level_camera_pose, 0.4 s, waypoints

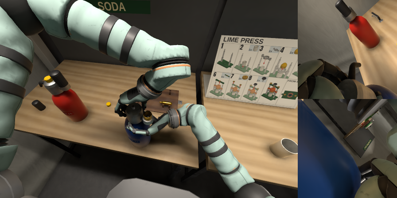R -62 384 217, -89 -1 46, -46 0 -89, 44, tips 3 12 104, 14 75 107, 3 62 105. L -60 335 220, -1 100 0, 100 1 8, 44, tips 22 -9 104, 17 -65 105, 2 -66 105. Base. Head 12 43. Camera 559, -3 78 62, 100 3 0
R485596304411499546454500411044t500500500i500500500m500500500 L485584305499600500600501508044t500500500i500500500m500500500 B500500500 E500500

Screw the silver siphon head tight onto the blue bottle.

R485597305410499544456500410030t511523497i502486501m501494498 L485584305500600500600500506053t496506500i500493500m500493500 E499500
